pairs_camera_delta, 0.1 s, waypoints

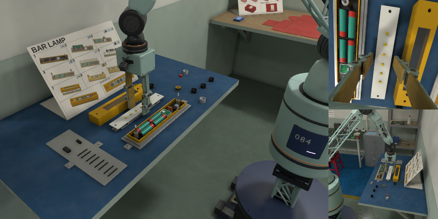R -104 -16 1049, -1 82 57, -80 -35 49, 62. Base. Camera 1408, 0 -82 -58

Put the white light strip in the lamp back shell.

position x=+0 y=+0 z=+0 rotation rx=+0.0 ry=+0.5 rz=-0.2 grip=-26 | base forward=+0 left=+0 turn_left=+0.0
